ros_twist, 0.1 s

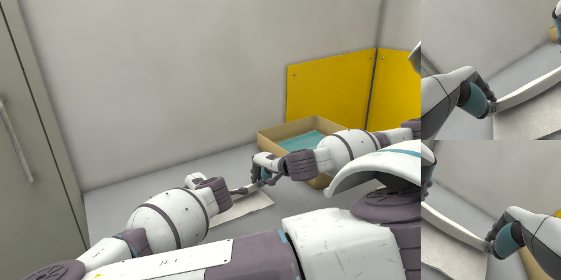R 712 19 71, 41 2 -91, 91 1 41, 0, tips 22 44 154, 31 65 156, 5 64 155. L 718 258 70, 41 1 -91, -91 -2 -41, 0, tips 21 -45 154, 30 -65 156, 4 -61 155. Base. Camera -85 524 704, 83 -35 -44, -42 -90 -8

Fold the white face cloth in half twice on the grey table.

right_twist: {linear: {x: -0.046, y: -0.001, z: -0.072}, angular: {x: -0.03, y: -0.05, z: 0.00}}
right_gripper: {position: 0.000}
right_thumb: {thumb_x: 0.000, thumb_y: 0.000, thumb_z: 0.000}
right_index: {index_x: 0.000, index_y: 0.000, index_z: 0.000}
right_middle: {middle_x: 0.000, middle_y: 0.000, middle_z: 0.000}
left_twist: {linear: {x: -0.046, y: -0.002, z: -0.077}, angular: {x: -0.02, y: -0.03, z: 0.01}}
left_gripper: {position: 0.000}
left_thumb: {thumb_x: 0.000, thumb_y: 0.000, thumb_z: 0.000}
left_index: {index_x: 0.000, index_y: 0.000, index_z: 0.000}
left_middle: {middle_x: 0.000, middle_y: 0.000, middle_z: 0.000}
cmd_vel: {linear: {x: 0.000, y: 0.000}, angular: {z: 0.00}}
